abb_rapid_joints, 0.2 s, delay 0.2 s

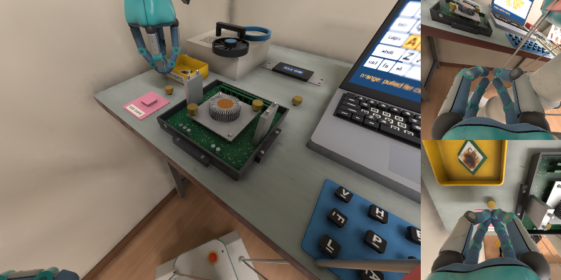R joints 86 27 -85 78 91 -77 -96, 489 -55 916, 0 1 -100, -96 28 0, 2, tips 0 -8 124, 6 0 124, 0 8 124, -6 0 124. L joints -16 56 -45 134 -84 23 -102, 169 99 873, 19 -95 -26, -33 -31 89, 13, tips 0 14 123, 13 0 124, 0 -13 124, -13 0 123. Torso joints 476. Base. Head -21 50. Camera 148 -28 1065, 60 -23 -77, -36 -93 0
T_ROB_R: MoveAbsJ [85.8,26.7,-84.8,77.9,90.8,-77.0,-96.1], vmax, fine, tool0;
T_ROB_R: g_MoveTo 1.9;
T_ROB_R: Set_thumb [0.0,-7.6,123.7];
T_ROB_R: Set_index [6.5,0.0,123.9];
T_ROB_R: Set_middle [0.0,7.6,124.1];
T_ROB_R: Set_ring [-6.4,0.0,124.1];
T_ROB_L: MoveAbsJ [-15.8,55.5,-44.9,134.1,-83.8,22.8,-101.7], vmax, fine, tool0;
T_ROB_L: g_MoveTo 13.4;
T_ROB_L: Set_thumb [0.0,13.5,123.2];
T_ROB_L: Set_index [13.5,0.0,123.5];
T_ROB_L: Set_middle [0.0,-13.3,123.7];
T_ROB_L: Set_ring [-13.4,0.0,123.2];
Set_torso [476.1];
Set_base [0.0,0.0,0.0];
Set_head [-21.3,50.0];

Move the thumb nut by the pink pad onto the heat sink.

T_ROB_R: MoveAbsJ [82.7,25.0,-86.1,75.9,88.2,-74.5,-96.7], vmax, fine, tool0;
T_ROB_R: g_MoveTo 31.7;
T_ROB_R: Set_thumb [0.0,-22.2,123.3];
T_ROB_R: Set_index [23.2,0.0,123.1];
T_ROB_R: Set_middle [0.0,23.1,123.5];
T_ROB_R: Set_ring [-22.8,0.0,123.8];
T_ROB_L: g_MoveTo 13.2;
T_ROB_L: Set_thumb [0.0,13.6,123.2];
T_ROB_L: Set_index [13.6,0.0,123.5];
T_ROB_L: Set_middle [0.0,-13.4,123.7];
T_ROB_L: Set_ring [-13.5,0.0,123.2];
